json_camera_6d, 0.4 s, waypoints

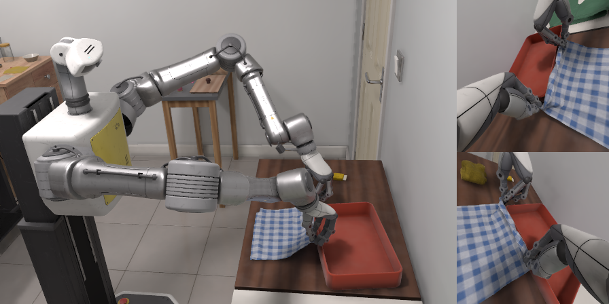R 245 244 1260, -5 91 42, 87 -16 47, 0, tips 18 46 132, 28 50 134, 5 51 135, -11 52 131. L 277 141 1445, -3 83 56, -69 -42 59, 0, tips 19 -52 133, 29 -59 137, 6 -71 133, -11 -58 131. Base. Camera 1681, -8 -88 -47
{"right": {"position": [0.245, 0.244, 1.260], "rotation": [-0.491, -0.385, 0.781, 0.870, -0.163, 0.466], "gripper": 0.000, "thumb": [0.018, 0.046, 0.132], "index": [0.028, 0.050, 0.134], "middle": [0.005, 0.051, 0.135], "ring": [-0.011, 0.052, 0.131]}, "left": {"position": [0.277, 0.141, 1.445], "rotation": [-0.724, 0.369, -0.582, -0.689, -0.424, 0.588], "gripper": 0.000, "thumb": [0.019, -0.052, 0.133], "index": [0.029, -0.059, 0.137], "middle": [0.006, -0.071, 0.133], "ring": [-0.011, -0.058, 0.131]}, "base": [0.000, 0.000, 0.000]}

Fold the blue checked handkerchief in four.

{"right": {"position": [0.246, 0.243, 1.259], "rotation": [-0.487, -0.381, 0.786, 0.872, -0.168, 0.459], "gripper": 0.000, "thumb": [0.019, 0.062, 0.125], "index": [0.021, 0.037, 0.129], "middle": [0.006, 0.044, 0.132], "ring": [-0.011, 0.052, 0.131]}, "left": {"position": [0.278, 0.141, 1.444], "rotation": [-0.725, 0.374, -0.578, -0.688, -0.419, 0.592], "gripper": 0.000, "thumb": [0.021, -0.073, 0.123], "index": [0.020, -0.037, 0.127], "middle": [0.006, -0.072, 0.133], "ring": [-0.011, -0.058, 0.131]}, "base": [0.000, 0.000, 0.000]}
